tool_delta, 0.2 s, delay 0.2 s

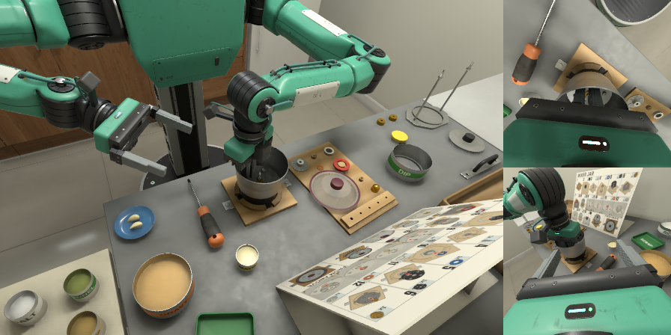R -126 368 381, 94 26 -23, -23 0 -97, 110. L 18 488 425, 0 100 -1, 60 0 80, 8. Base. Camera 550, 4 74 67, 100 -6 0

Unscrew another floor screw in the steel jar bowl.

R500500500 L501500502499500429515 B500500500
